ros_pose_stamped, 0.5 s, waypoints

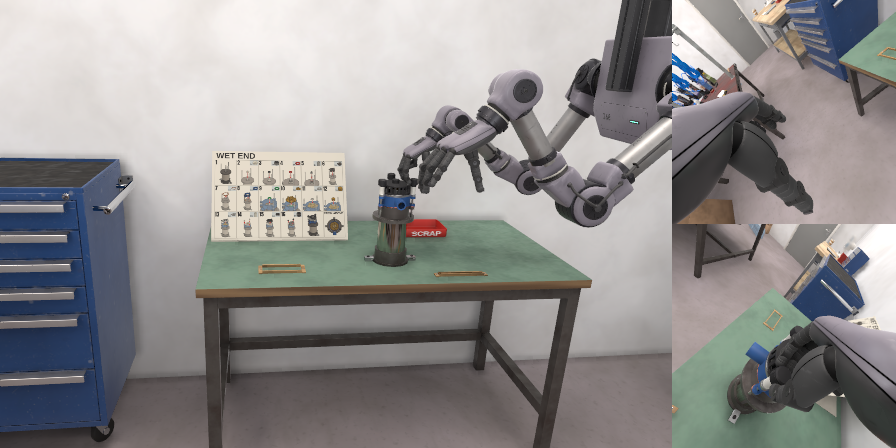R 529 -322 288, 0 -1 -100, 99 12 -1, 26, tips 15 27 124, 22 67 126, 5 68 125, -12 41 59, -27 39 53. L 589 285 412, 0 0 -100, -100 0 0, 96, tips 15 12 123, 26 -105 124, 5 -106 125, -16 -106 122, -40 -102 103. Base. Camera 900 1314 653, -7 -95 -30, -100 6 4
right_pose: {position: {x: 0.5288, y: -0.3221, z: 0.2883}, orientation: {x: 0.664, y: 0.747, z: -0.007, w: 0.003}}
right_gripper: {position: 0.0258}
right_thumb: {thumb_x: 0.0152, thumb_y: 0.0267, thumb_z: 0.1240}
right_index: {index_x: 0.0223, index_y: 0.0671, index_z: 0.1255}
right_middle: {middle_x: 0.0050, middle_y: 0.0679, middle_z: 0.1255}
right_ring: {ring_x: -0.0116, ring_y: 0.0414, ring_z: 0.0586}
right_little: {little_x: -0.0274, little_y: 0.0386, little_z: 0.0532}
left_pose: {position: {x: 0.5894, y: 0.2851, z: 0.4122}, orientation: {x: 0.707, y: -0.707, z: 0.000, w: 0.001}}
left_gripper: {position: 0.0960}
left_thumb: {thumb_x: 0.0150, thumb_y: 0.0120, thumb_z: 0.1231}
left_index: {index_x: 0.0259, index_y: -0.1055, index_z: 0.1244}
left_middle: {middle_x: 0.0050, middle_y: -0.1062, middle_z: 0.1253}
left_ring: {ring_x: -0.0161, ring_y: -0.1063, ring_z: 0.1217}
left_little: {little_x: -0.0397, little_y: -0.1020, little_z: 0.1032}
base: {forward: 0.0000, left: 0.0000, turn_left: 0.000}

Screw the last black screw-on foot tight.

right_pose: {position: {x: 0.5280, y: -0.3236, z: 0.2887}, orientation: {x: 0.254, y: 0.967, z: 0.001, w: 0.001}}
right_gripper: {position: 0.0175}
right_thumb: {thumb_x: 0.0152, thumb_y: 0.0313, thumb_z: 0.1239}
right_index: {index_x: 0.0223, index_y: 0.0633, index_z: 0.1256}
right_middle: {middle_x: 0.0050, middle_y: 0.0637, middle_z: 0.1255}
right_ring: {ring_x: -0.0115, ring_y: 0.0401, ring_z: 0.0659}
right_little: {little_x: -0.0273, little_y: 0.0374, little_z: 0.0600}
left_pose: {position: {x: 0.5897, y: 0.2847, z: 0.4127}, orientation: {x: 0.707, y: -0.707, z: 0.000, w: 0.000}}
left_index: {index_x: 0.0259, index_y: -0.1054, index_z: 0.1244}
